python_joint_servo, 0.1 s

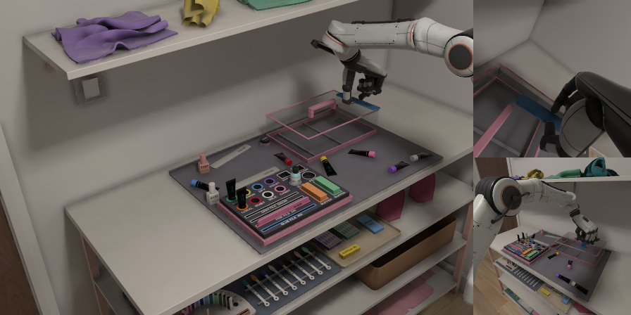R joints 22 39 65 -65 94 72, 647 -373 148, 2 1 -100, -39 -92 -2, 10, tips 25 44 155, 25 87 156, 9 64 89, -15 61 80, -31 59 73. Torso joints 436. Base. Camera 153 1184 931, 45 -72 -52, -86 -51 -5
arm.servo_j([0.379, 0.685, 1.136, -1.136, 1.645, 1.250])
arm.gripper.move(0.010)
arm.move_thumb(0.025, 0.044, 0.155)
arm.move_index(0.025, 0.087, 0.156)
arm.move_middle(0.009, 0.064, 0.089)
arm.move_ring(-0.015, 0.061, 0.080)
arm.move_little(-0.031, 0.059, 0.073)
torso.move(0.436)
base.move(0.000, 0.000, 0.000)

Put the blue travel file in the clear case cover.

arm.servo_j([0.387, 0.718, 1.165, -1.134, 1.609, 1.318])
arm.gripper.move(0.000)
arm.move_thumb(0.025, 0.051, 0.152)
arm.move_index(0.026, 0.080, 0.153)
arm.move_ring(-0.015, 0.062, 0.079)
arm.move_little(-0.031, 0.059, 0.072)
